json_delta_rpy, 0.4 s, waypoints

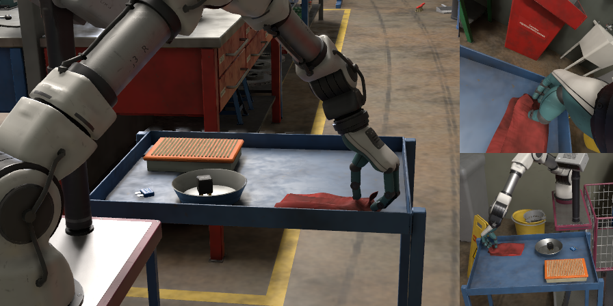R 725 419 28, -20 6 -98, 93 -30 -20, 27, tips 15 25 124, 21 68 125, 4 67 125, -12 67 122. Camera 727 -925 576, -18 93 -32, 98 18 -3

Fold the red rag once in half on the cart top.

{"arm": {"position": {"x": 0.4, "y": -0.2, "z": 3.5}, "grip": 0.30, "thumb": {"thumb_x": 0.0, "thumb_y": -0.2, "thumb_z": 0.2}, "index": {"index_x": 0.0, "index_y": 0.9, "index_z": 0.1}, "middle": {"middle_x": 0.0, "middle_y": 2.3, "middle_z": 0.0}, "ring": {"ring_x": 0.1, "ring_y": 1.2, "ring_z": -0.1}}}
